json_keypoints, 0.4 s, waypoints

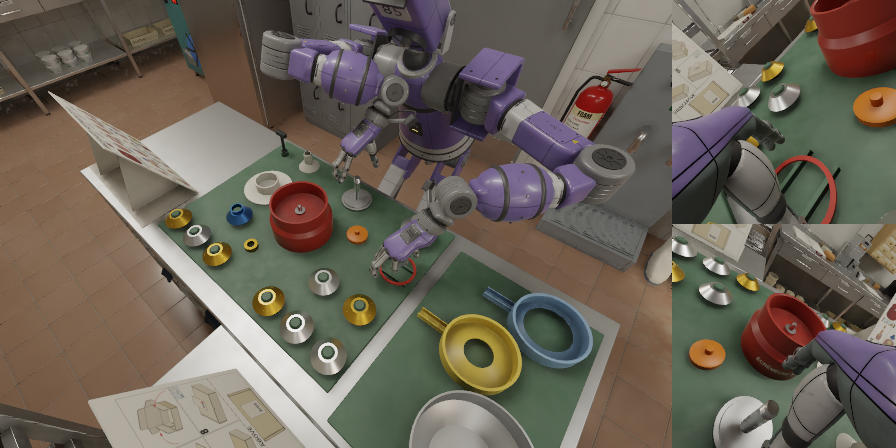R 352 10 990, 1 0 -100, 94 -35 1, 96, tips 16 -12 123, 23 103 125, 6 106 125, -10 40 66. L 485 238 912, 1 -1 -100, -91 42 -1, 96, tips 15 12 123, 23 -106 124, 6 -106 125, -10 -40 66. Base. Camera 892 434 1585, -46 -44 -77, -66 75 -4
{"right": {"points": [350.8, 10.4, 1109.5, 297.5, 30.2, 989.0, 406.4, -10.0, 990.1], "thumb": [15.5, -11.9, 123.1], "index": [23.2, 103.3, 125.1], "middle": [6.2, 105.9, 125.1], "ring": [-9.8, 40.0, 65.9]}, "left": {"points": [484.2, 238.3, 1032.0, 432.9, 262.3, 911.3, 537.9, 213.0, 912.6], "thumb": [15.1, 12.3, 123.0], "index": [23.2, -105.6, 124.3], "middle": [5.9, -106.2, 125.3], "ring": [-10.1, -40.1, 66.0]}, "base": [0.0, 0.0, 0.000]}

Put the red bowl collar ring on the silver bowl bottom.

{"right": {"points": [350.8, 10.8, 1078.6, 309.0, 26.3, 958.2, 394.8, -5.4, 959.1], "thumb": [15.0, 5.5, 124.3], "index": [24.2, 92.3, 125.1], "middle": [6.3, 86.8, 125.3], "ring": [-9.7, 39.9, 65.7]}, "left": {"thumb": [15.1, 12.0, 123.1], "index": [23.1, -105.7, 124.2], "middle": [6.0, -106.2, 125.3], "ring": [-10.1, -40.1, 65.9]}, "base": [-0.1, 0.0, 0.000]}
